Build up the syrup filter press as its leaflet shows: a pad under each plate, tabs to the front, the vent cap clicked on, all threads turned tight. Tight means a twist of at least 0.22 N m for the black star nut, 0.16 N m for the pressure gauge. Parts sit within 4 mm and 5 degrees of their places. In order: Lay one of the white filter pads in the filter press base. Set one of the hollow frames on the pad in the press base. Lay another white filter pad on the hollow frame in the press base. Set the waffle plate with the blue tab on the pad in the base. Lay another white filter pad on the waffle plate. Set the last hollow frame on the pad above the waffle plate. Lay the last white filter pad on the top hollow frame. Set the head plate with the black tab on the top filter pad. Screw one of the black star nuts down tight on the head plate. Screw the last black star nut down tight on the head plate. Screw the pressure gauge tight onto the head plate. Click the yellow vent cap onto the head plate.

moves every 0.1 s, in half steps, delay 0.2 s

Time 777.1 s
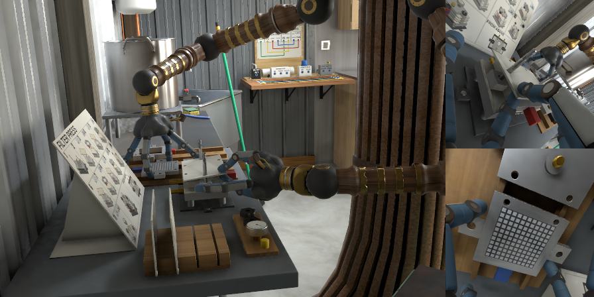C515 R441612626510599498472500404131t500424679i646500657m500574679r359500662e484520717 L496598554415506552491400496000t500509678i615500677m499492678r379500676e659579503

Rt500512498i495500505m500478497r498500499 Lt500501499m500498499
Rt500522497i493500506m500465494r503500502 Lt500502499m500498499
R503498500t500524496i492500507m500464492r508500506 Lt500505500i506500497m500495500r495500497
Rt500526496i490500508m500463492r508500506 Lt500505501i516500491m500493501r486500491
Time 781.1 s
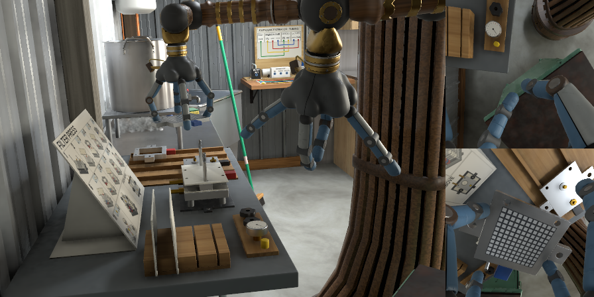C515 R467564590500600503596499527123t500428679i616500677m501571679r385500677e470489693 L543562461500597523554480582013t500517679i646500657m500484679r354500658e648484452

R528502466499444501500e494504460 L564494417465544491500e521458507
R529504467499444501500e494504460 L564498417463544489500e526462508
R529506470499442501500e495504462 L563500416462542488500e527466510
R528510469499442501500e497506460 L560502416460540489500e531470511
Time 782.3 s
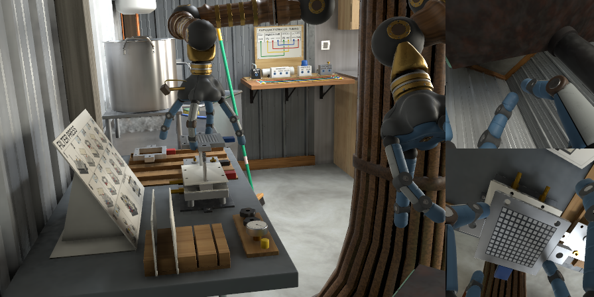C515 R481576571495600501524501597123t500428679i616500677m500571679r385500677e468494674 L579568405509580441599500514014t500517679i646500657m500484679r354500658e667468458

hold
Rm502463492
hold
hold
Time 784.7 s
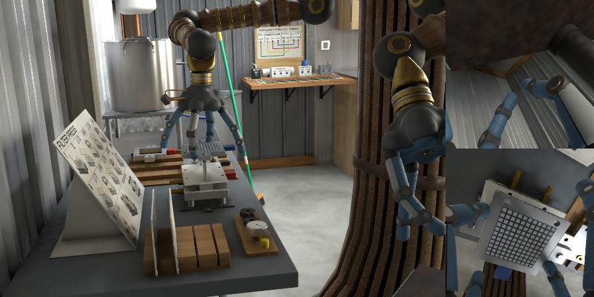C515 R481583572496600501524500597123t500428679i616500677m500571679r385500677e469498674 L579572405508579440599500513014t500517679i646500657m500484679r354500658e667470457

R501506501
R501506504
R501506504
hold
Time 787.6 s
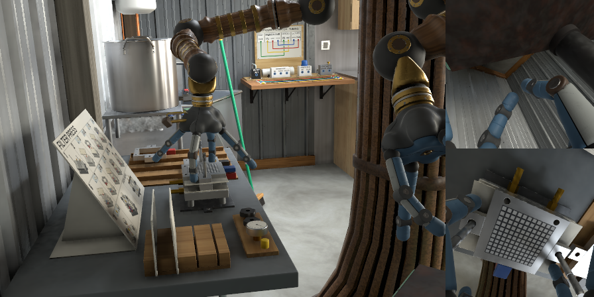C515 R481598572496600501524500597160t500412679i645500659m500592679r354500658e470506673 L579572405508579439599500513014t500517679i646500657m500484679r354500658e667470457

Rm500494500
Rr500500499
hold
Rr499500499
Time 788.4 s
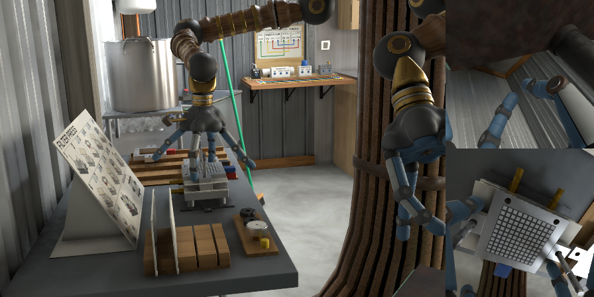C515 R481597572496600500524501597151t500415679i646500657m500586679r357500660e470506674 L579572405508579440599500513014t500517679i646500657m500484679r354500658e667470457

R499404507500502500500e493446502 L431480562e429498484
R492404526499512501500r497500497e496444521 L419488569e414502483
R486418548499526501500e501456545 L416492572e406510484
R478446574497540503500e507474571 L416494575e406518487
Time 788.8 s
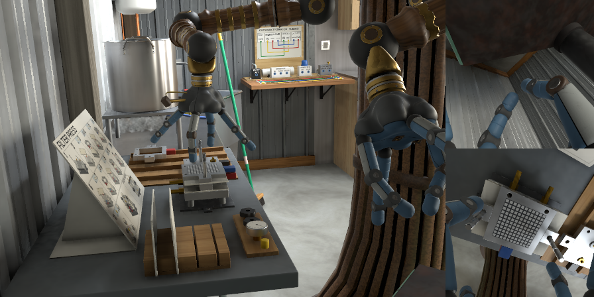C515 R481581573495600500524501597151t500415679i646500657m500586679r357500660e468497675 L568567414508579439599500513014t500517679i646500657m500484679r354500658e658469455

R470472594496552504500e512488590 L417496573e405520491
R472488601496556504500e517498595 L417500573e401522496
R474494598497556506500e522500589 L416500572e398520501
R477500595499556504500e524504582 L417502570501502499500e400520505
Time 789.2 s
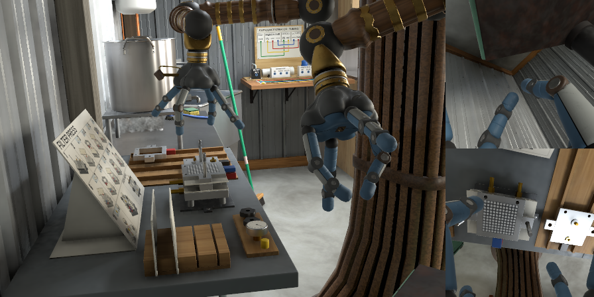C515 R476569587492600499551505586151t500415679i646500657m500585679r356500660e470490692 L549566429508579439599500513014t500517679i646500657m500484679r354500658e639472453

R477504592499556501500e528506577 L419504572503502500500e400522511
R481508591499558501500 L419504572503500500500e401520515
R486510589500556503500 L419504572e398526521
R488512586500556500500 L419504575501502501500e403526525
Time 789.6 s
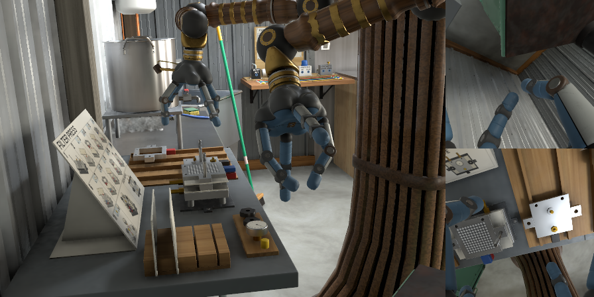C515 R470568608489599500583509555151t500415679i646500657m500585679r356500660e476491712 L530567445508580440599500513014t500517679i646500657m500484679r354500658e617475454

R490514582501556499500 L422506575e401522532
R491516581501556499500 L422506575e401520538
R491516578500556497500 L420504573500500500500e402522544
R491516575501556496500 L420504573e406522548
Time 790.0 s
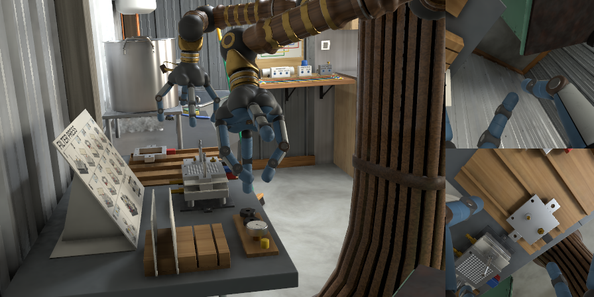C515 R467571628490599505599510514151t500415679i646500657m500585679r356500660e484493728 L512569461508580441599499512014t500517679i646500657m500484679r354500658e596480459

R490518574501556496500 L423506573499500501500e409520553
R491522569500554497500 L423508573e407524561
R490520568500554497500 L422506572497500500500e412524565
R487520565500556497500 L422508572e412520573
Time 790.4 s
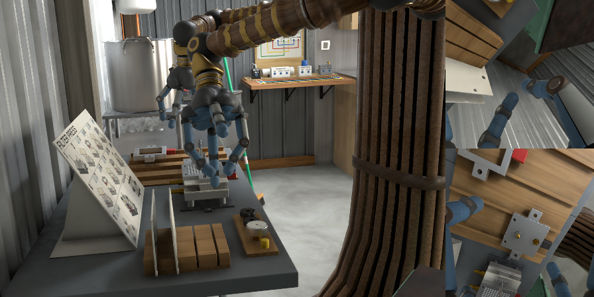C515 R464576645495600508595507470151t500415679i646500657m500585679r356500660e493498740 L493570478508580441599499513014t500517679i646500657m500484679r354500658e575484470

R485522561499556496500 L425516572499502501500
R481520557499556496500 L433522563497502503500
R477520553500556497500 L445528550
R468522547500556500500e519518513 L471536530
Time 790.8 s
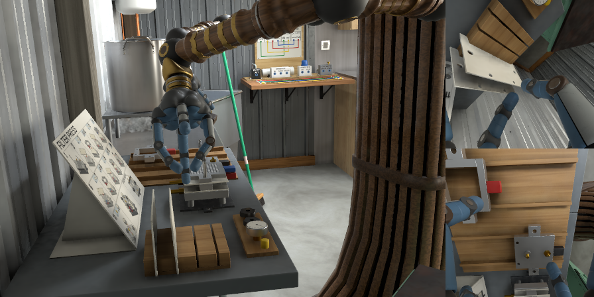C515 R461581660502600507573504432151t500415679i646500657m500585679r356500660e502503750 L475573494509579440599499513014t500517679i646500657m500484679r354500658e556489485

R461520543500556500500 L493536507
R454520533499556501500 L503522497
R441520526499556504500
R428522519499554507500 L504498499
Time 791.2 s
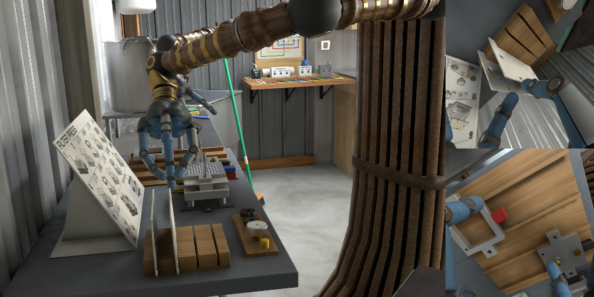C515 R453586671507600505537502407151t500415679i646500657m500585679r356500660e508507754 L467580502508579439599500513014t500517679i646500657m500484679r354500658e548495494

R421524512499554507500e477522472
R418526504500548508500e470518465
R424528495500540511500e468524461
R450532494500526508500e478524471
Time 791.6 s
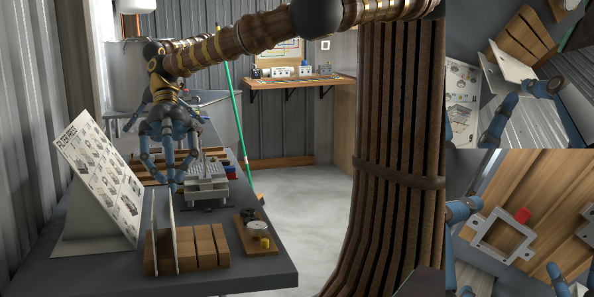C515 R438592676505600500494501400151t500415679i646500657m500585679r356500660e506513751 L467581502508579439599500513014t500517679i646500657m500484679r354500658e549496494

R480532495500510506500e488520480 L504498499
R496518496
hold
hold
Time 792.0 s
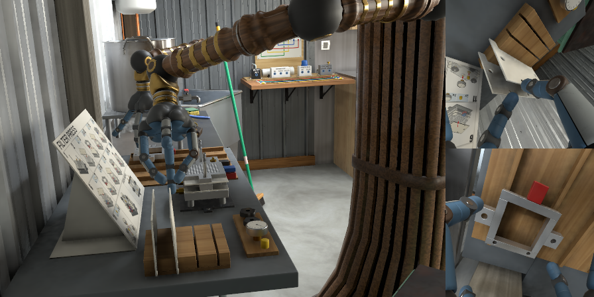C515 R425599675501600500473500404151t500415679i646500657m500585679r356500660e502518745 L467581502508579439599500512014t500517679i646500657m500484679r354500658e549496494

hold
hold
hold
R504498499 L504498499
R504496496 L506498497
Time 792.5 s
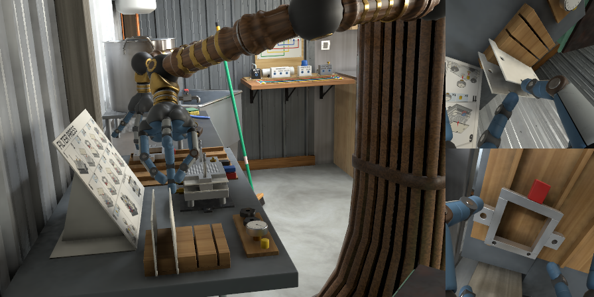C515 R425600675500600500473500404151t500415679i646500657m500585679r356500660e503518745 L467581502508579439599500512014t500517679i646500657m500484679r354500658e549496494

R504496496 L504500496
hold
hold
hold
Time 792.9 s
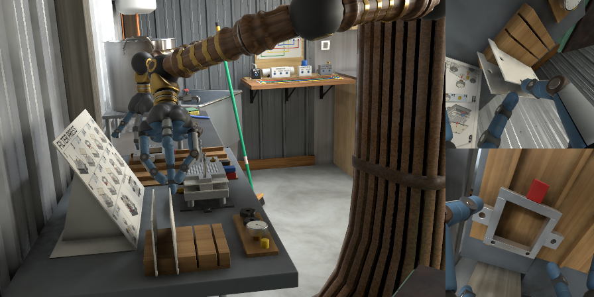C515 R425600674500600500473500404151t500415679i646500657m500585679r356500660e503518745 L467582501508579439599500513014t500517679i646500657m500484679r354500658e549496494

L500516500500498500500
L497536497e485520521
L497542497
L500534500
L504520499
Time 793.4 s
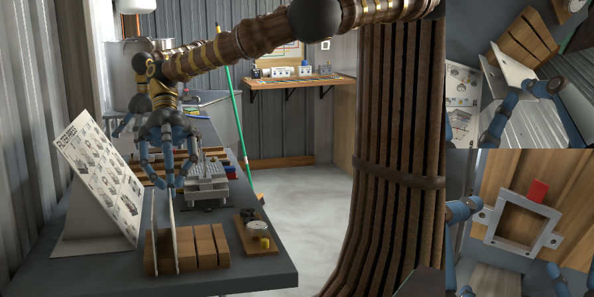C515 R425600675500600500473500404151t500415679i646500657m500585679r356500660e503518745 L466586501509579439599500514014t500517679i646500657m500484679r354500658e548498496

hold
Lt500495500m504502502
hold
Lt500495500m504502502
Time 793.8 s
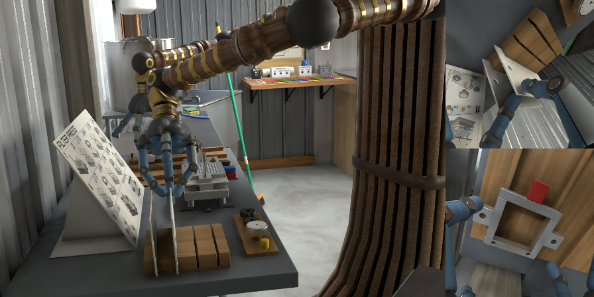C515 R425600675500600500473500404151t500415679i646500657m500585679r356500660e503518745 L466590501507579439599501513011t500517679i646500657m496486677r354500658e548500496

Lt500495500m504503501
Lt500495500m503505500
Lt500499499m501501499
Lt500492494i497500503m501512492r502500502
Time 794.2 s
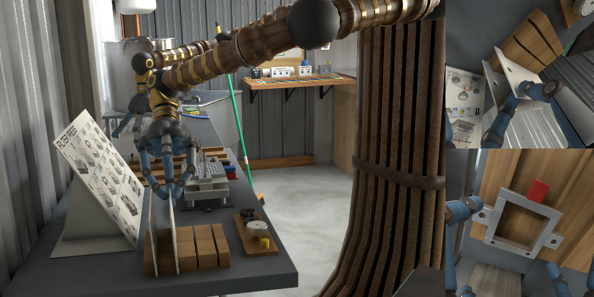C515 R425600674500600500473500404151t500415679i646500657m500585679r356500660e502518745 L466591501508579439599500513002t500511679i646500657m499489679r354500658e548501496

Lt500485490i494500505m500522485r506500505
L503498500t500489493i492500506m500517489r507500506
Lt500492496i492500506m500512493r508500506
Li492500506r508500506
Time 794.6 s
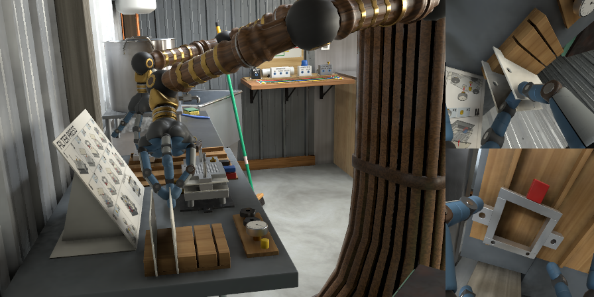C515 R425600675500600500473500404151t500415679i646500657m500585679r356500660e503518745 L466591501508579439599500513000t500509678i643500660m499491678r356500659e548501496

L503496500i492500505r508500506
L503482500t500492495i492500505r508500505
L504462499i492500505r508500505
L504450499i493500504r508500505
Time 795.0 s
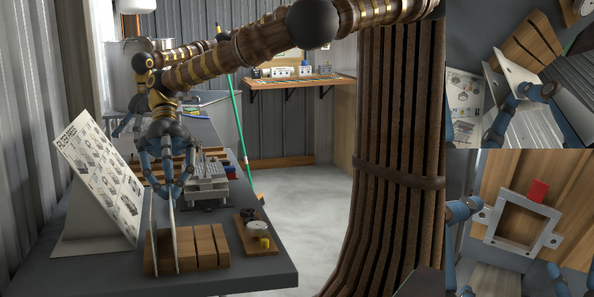C515 R425600674500600500473500404151t500415679i646500657m500585679r356500660e503518745 L466591501508579439599500513000t500509679i633500667m499491678r366500667e548501496

L503450500i493500504r508500505
L503464500i493500504r508500504e496480504
hold
L501496499i494500503
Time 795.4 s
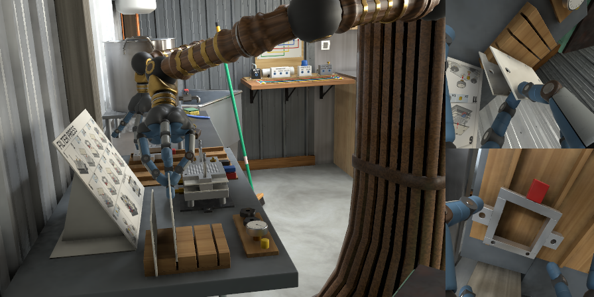C515 R425600674500600500473500404151t500415679i646500657m500585679r356500660e503518745 L466581501508579439599500513000t500509678i624500672m499491678r375500673e548496495

Li495500503r504500501
hold
hold
L511474497506504500500
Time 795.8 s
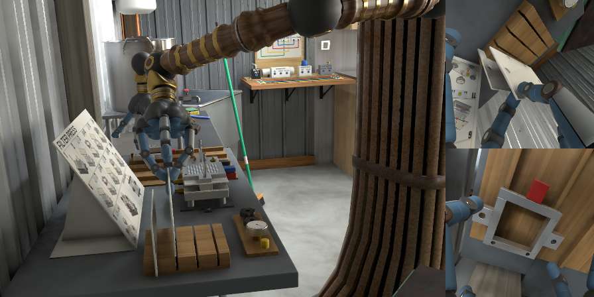C515 R425600674500600500473500404151t500415679i646500657m500585679r356500660e503518745 L466580501508579439599500513000t500509678i618500676m499491678r382500676e548494495

L520450494514506500500
L535434490530512501500t500491495m499514492e553464437
L549430487545516499500t500489493m499517489
L555430487554516499500t501487492m500519487
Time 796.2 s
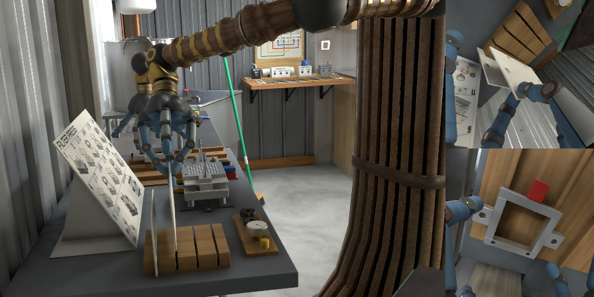C515 R425600675500600500473500404151t500415679i646500657m500585679r356500660e503518745 L467574501507582443599499511000t500509678i616500677m499491678r384500677e552491490

L554434491557514499500t500485491m500522485
Re494500492 L552442498557510496500t500484489m500524483e576514445
L548446505557504496500t500482488m500526481e560522461
L543452514558498492500e545532474
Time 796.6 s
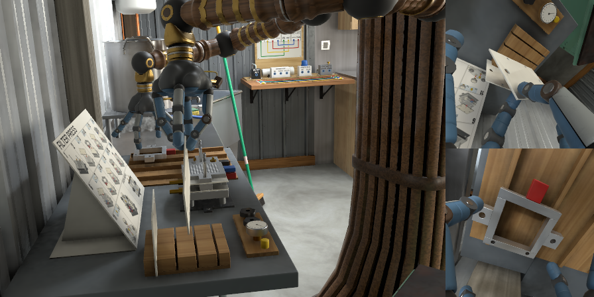C515 R426600674500600500473500404151t500415679i646500657m500585679r356500660e503519745 L478560500502597476600498498000t500509678i616500677m499492678r384500677e572487472

L541458521556492488500e528538486
L533464532554484485500e508544497
L527468541549476481500e500540503
L522478549545472474500e490540510
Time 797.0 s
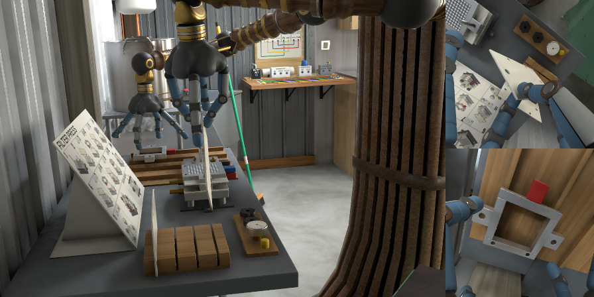C515 R425600675500600500473500404151t500415679i646500657m500585679r356500660e503519745 L488549504506598518600494497000t500508678i616500677m499492678r384500677e584493465

L515484556539468471500e483544514
L509490559535466470500e483542514
L508496558534464468500e496542510
L506500556531462469500
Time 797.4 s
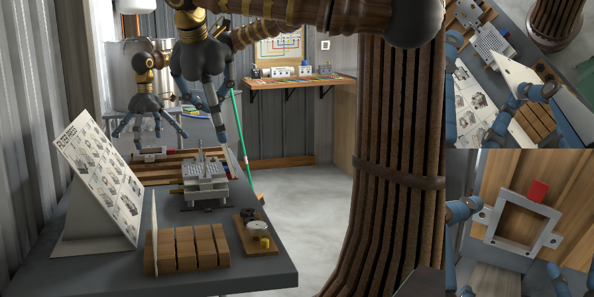C515 R425600674500600500473500404151t500415679i646500657m500585679r356500660e503518745 L492543516514585551596476513000t500508678i616500677m498492678r384500676e585501465

L505504552529462470500
L505508552529460470500
L505510549528460471500
L505514547528458474500e538560501
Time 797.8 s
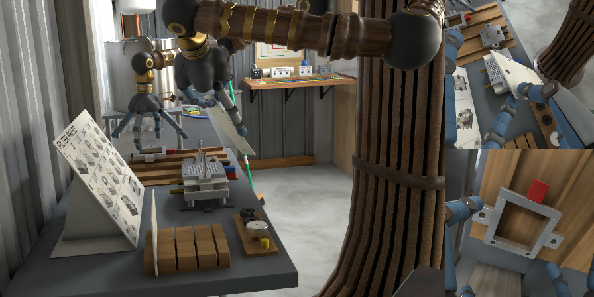C515 R425600674500600500473500404151t500415679i646500657m500585679r356500660e503518745 L493542530514566573580449530000t500508678i616500677m498492678r384500677e586511466

L505518544528456474500e551564499
L508522538528456477500e561572503
L509526537528456480500e571578508
L510530532529454481500e579582513
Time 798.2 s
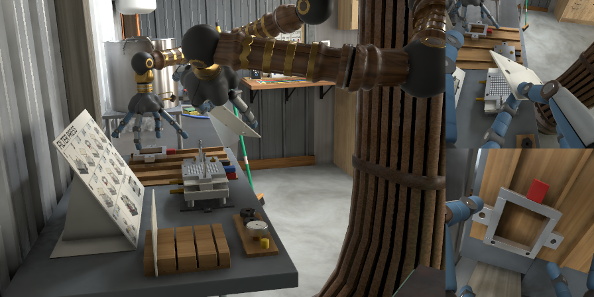C515 R425600674500600500473500404151t500415679i646500657m500585679r356500660e503518745 L492545541501548588555426540000t500508678i616500677m498492678r384500676e595524466

L512534528528454483500e587586520
L512536522528452486500e592586529
L514538520530452487500e598584537
L516540518530452490500e601582545
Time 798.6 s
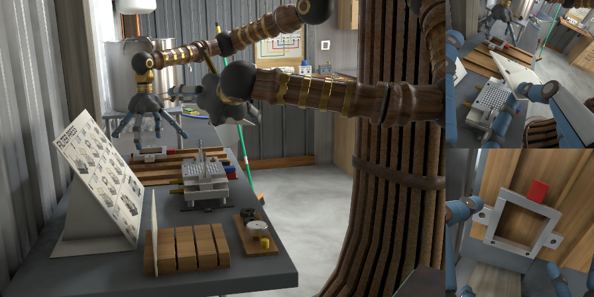C515 R425600674500600500473500404151t500415679i646500657m500585679r356500660e503518745 L493551549476530592528411537000t500508678i616500677m498492678r384500677e613542468

L516544515528452491500e600578553
L517550514528452491500e597572561
L517554511527452493500e593564568
L516560507525456494500t500484490i499500500m501524483r501500501e583560573
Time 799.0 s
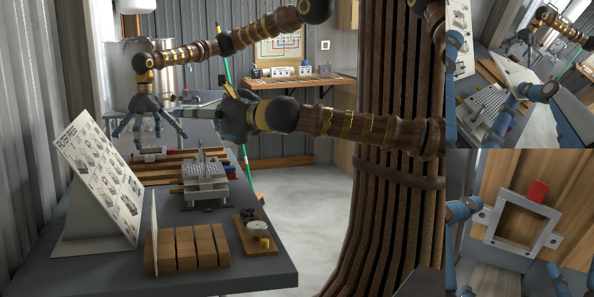C515 R425600674500600500473500404151t500415679i646500657m500585679r356500660e502519745 L494560553445514582508403522000t500508678i616500677m498492678r384500676e636560478

L514564505524462495500t500483489m501526481r500500501e566554573
L510558504514476497500t500488492m501519487r501500501e539540560
L504544501t500490494m501516490
L503526500t500491495i499500500m501514492
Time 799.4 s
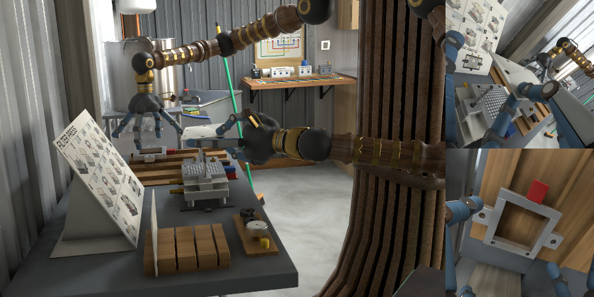C515 R425600675500600500473500404151t500415679i646500657m500585679r356500660e502519745 L496573554420502560499400503000t500509678i615500677m499492678r384500677e655573494

Lt500492495m501511493
L504500499500500500500t500492495i501500500
hold
hold
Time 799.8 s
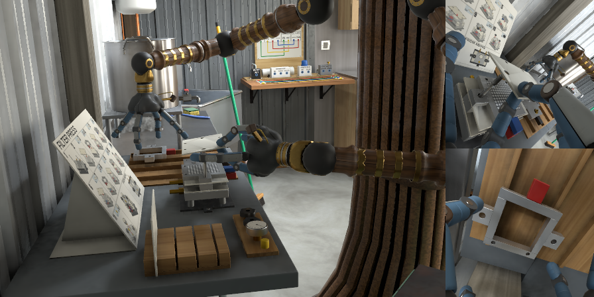C515 R425600674500600500473500404151t500415679i646500657m500585679r356500660e502518745 L496579554418502558499400501000t500510678i614500677m499492678r385500678e658577500

L504506499500498506500
L503512497502496513500
L501512499503494517500
L501512501503494514500t500490494m500514491r499500499e501536565
